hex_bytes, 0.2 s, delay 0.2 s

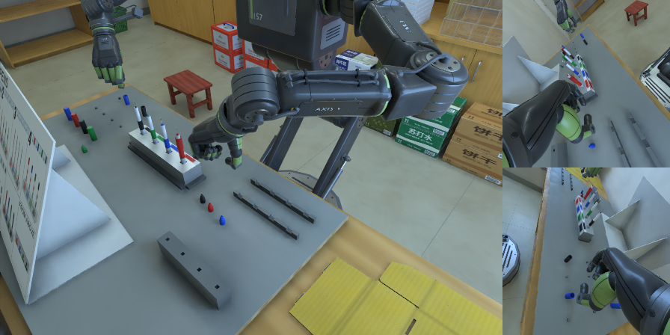R -391 451 890, 0 100 0, 27 0 -96, 14, tips 17 27 107, 17 68 108, 7 44 75, -10 41 64, -22 39 59. L -72 435 512, 0 100 1, 77 0 -64, 9, tips 17 -30 106, 18 -64 108, 6 -43 74, -10 -40 66, -22 -39 60. Base. Camera 1361, -2 66 75, 100 3 0

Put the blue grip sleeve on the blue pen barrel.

7EF7E288B800800800DEA8008008008008008008008008008007F38078008008007FC802803800800800E6D800800800800800800800800800800800800800800800800800800
